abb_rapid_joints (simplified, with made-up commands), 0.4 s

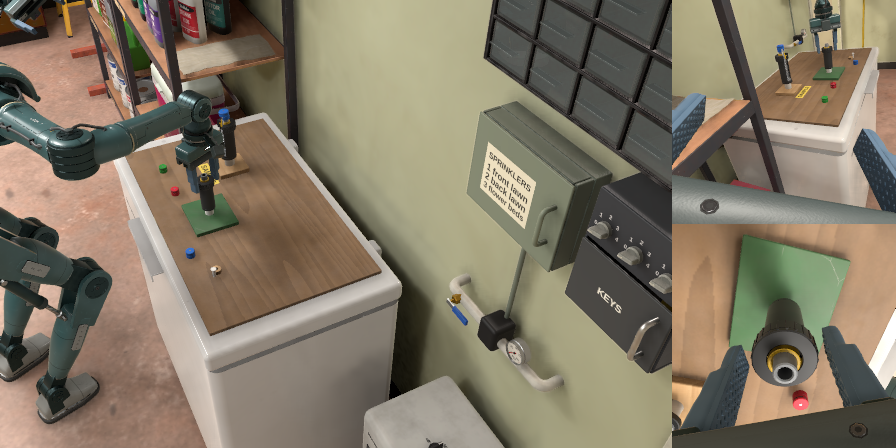R joints 47 98 -53 101 -86 83 91, 338 -534 122, 0 0 -100, -100 -5 0, 56. L joints 25 38 7 98 -57 89 -78, 438 229 277, 7 -99 -7, -91 -4 -41, 110. Torso joints 341. Base. Camera -461 -1615 1142, 57 48 -66, 65 -76 1
T_ROB_R: MoveAbsJ [47.0,97.7,-53.4,100.7,-85.8,83.2,91.5], v10, fine, tool0;
T_ROB_R: g_MoveTo 55.6;
T_ROB_L: MoveAbsJ [25.2,38.1,7.0,98.4,-57.1,89.3,-77.9], v10, fine, tool0;
T_ROB_L: g_MoveTo 110.0;
Set_torso [340.7];
Set_base [0.0,0.0,0.0];

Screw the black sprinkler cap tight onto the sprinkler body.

T_ROB_R: MoveAbsJ [45.9,97.7,-52.3,100.7,-85.9,83.3,38.4], v20, fine, tool0;
